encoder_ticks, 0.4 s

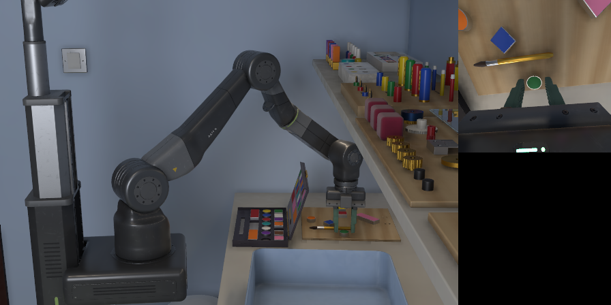R joints -24 59 68 0 53 -55, 638 184 31, 0 0 -100, 98 -20 0, 37. Torso joints 425. Base. Camera 182 -1568 731, 7 97 -25, 100 -7 -2
1778,2718,2818,2049,2655,1424,37,425,0,0,2048

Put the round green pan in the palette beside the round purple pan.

1778,2721,2818,2049,2652,1424,0,425,0,0,2048
